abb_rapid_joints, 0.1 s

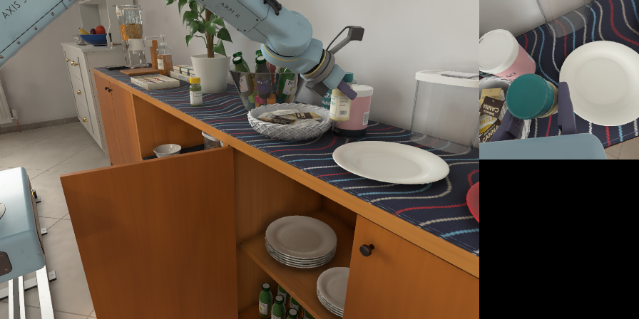R joints 20 47 7 77 -41 4 -146, 798 -213 528, 78 -20 -59, -25 -97 0, 42. Torso joints 408. Base. Camera 215 -663 676, 51 77 -39, 83 -56 -2
MoveAbsJ [20.4,47.2,6.8,77.1,-41.0,3.5,-145.9], vmax, fine, tool0;
g_MoveTo 41.5;
Set_torso [407.6];
Set_base [0.0,0.0,0.0];

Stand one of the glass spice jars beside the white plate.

MoveAbsJ [25.9,53.1,13.2,66.0,-44.2,10.8,-150.5], vmax, fine, tool0;
g_MoveTo 32.0;
Set_base [0.0,0.2,0.0];
